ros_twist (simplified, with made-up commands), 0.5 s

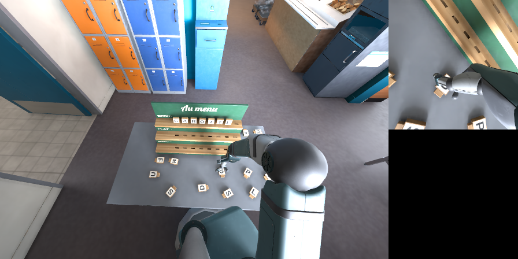R 212 370 31, -14 -59 -80, 18 77 -61, 0, tips 68 48 109, 21 42 64, 5 42 112. Base. Head 70 58. Camera -36 238 828, 18 50 -84, 94 -34 0

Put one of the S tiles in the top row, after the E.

twist: {linear: {x: -0.003, y: -0.001, z: -0.037}, angular: {x: 0.00, y: 0.00, z: 0.01}}
gripper: {position: 0.000}
thumb: {thumb_x: 0.000, thumb_y: -0.003, thumb_z: 0.000}
index: {index_x: 0.000, index_y: 0.000, index_z: 0.000}
middle: {middle_x: 0.000, middle_y: 0.000, middle_z: 0.000}
cmd_vel: {linear: {x: 0.000, y: 0.000}, angular: {z: 0.000}}
head: {pan: 0.00, tilt: 0.00}
